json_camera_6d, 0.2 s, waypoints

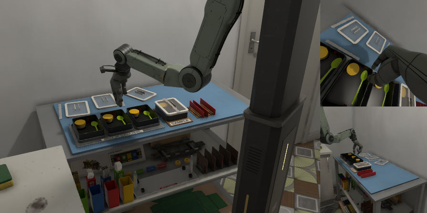R -195 -21 1534, 8 97 23, -33 -20 92, 12, tips 19 34 149, 21 78 151, 8 53 89, -14 48 80. Base. Camera 1599, 1 -89 -45
{"arm": {"position": [-0.195, -0.021, 1.534], "rotation": [-0.940, 0.147, -0.308, -0.333, -0.195, 0.923], "gripper": 0.012, "thumb": [0.019, 0.034, 0.149], "index": [0.021, 0.078, 0.151], "middle": [0.008, 0.053, 0.089], "ring": [-0.014, 0.048, 0.080]}, "base": [0.000, 0.000, 0.000]}

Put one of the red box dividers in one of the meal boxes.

{"arm": {"position": [-0.195, -0.025, 1.531], "rotation": [-0.940, 0.148, -0.308, -0.333, -0.196, 0.922], "gripper": 0.012, "thumb": [0.020, 0.034, 0.149], "index": [0.021, 0.078, 0.150], "middle": [0.008, 0.052, 0.089], "ring": [-0.014, 0.048, 0.080]}, "base": [0.000, 0.000, 0.000]}
